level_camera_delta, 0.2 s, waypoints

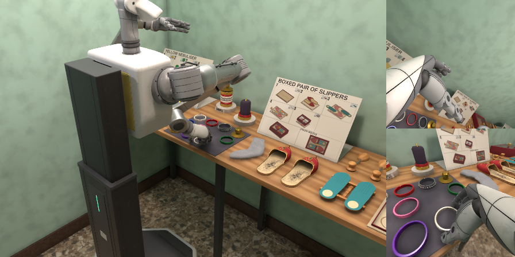R 29 836 1441, -1 84 54, 100 2 -3, 49, tips 11 5 134, 16 93 136, 7 47 80, -11 44 71. L -62 343 1677, 86 16 -48, -47 -13 -87, 104, tips 9 10 133, 25 -112 135, 6 -113 135, -11 -113 131. Base. Camera 857, 0 47 88, 100 1 0

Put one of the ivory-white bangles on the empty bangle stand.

R500502500500500499483t501505500i500497500m500500499r500500499 L501500500500500500500t500500500 B501500500
